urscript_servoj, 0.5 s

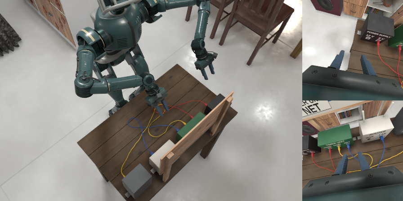R joints 108 40 -110 110 -119 67 79, 555 -153 985, 63 -1 -78, -1 -100 0, 32. L joints 102 54 -114 112 -124 58 71, 546 243 923, 60 0 -80, 0 -100 0, 50. Torso joints 360. Base. Camera 984 -654 2246, -36 34 -87, 69 73 0
servoj([1.8809, 0.6995, -1.9115, 1.9197, -2.0709, 1.1625, 1.3810]) # right
rq_move(182) # right
servoj([1.7826, 0.9481, -1.9834, 1.9506, -2.1665, 1.0093, 1.2337]) # left
rq_move(138) # left
set_torso([0.360])
set_base([0.000, 0.000, 0.0000])

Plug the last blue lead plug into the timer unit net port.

halt
